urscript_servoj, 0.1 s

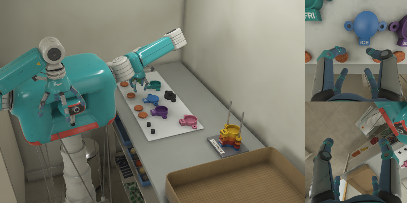R joints 112 40 -52 92 120 -115 -2, 345 -78 1313, 0 0 -100, 0 100 0, 126, tips 0 -73 123, 72 0 123, 0 72 123, -72 0 123. L joints 103 108 104 123 -91 -59 8, -214 481 959, 1 0 -100, 79 61 1, 65, tips 0 39 123, 40 0 123, 0 -39 123, -40 0 123. Torso joints 503. Base. Camera 1299 -241 1925, -74 40 -54, 47 88 0
servoj([1.9476, 0.6996, -0.9127, 1.6129, 2.0880, -2.0001, -0.0309]) # right
rq_move(0) # right
set_thumb([0.000, -0.073, 0.123]) # right
set_index([0.072, 0.000, 0.123]) # right
set_middle([0.000, 0.072, 0.123]) # right
set_ring([-0.072, 0.000, 0.123]) # right
servoj([1.7952, 1.8879, 1.8202, 2.1513, -1.5813, -1.0298, 0.1364]) # left
rq_move(123) # left
set_thumb([0.000, 0.039, 0.123]) # left
set_index([0.040, 0.000, 0.123]) # left
set_middle([0.000, -0.039, 0.123]) # left
set_ring([-0.040, 0.000, 0.123]) # left
set_torso([0.503])
set_base([0.000, 0.000, 0.0000])

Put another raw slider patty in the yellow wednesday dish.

servoj([1.9474, 0.6993, -0.9131, 1.6124, 2.0867, -2.0002, -0.0318]) # right
servoj([1.7971, 2.0432, 1.8137, 2.0447, -1.5837, -1.0065, 0.0907]) # left
rq_move(122) # left
set_index([0.040, 0.000, 0.122]) # left
set_middle([0.000, -0.040, 0.123]) # left
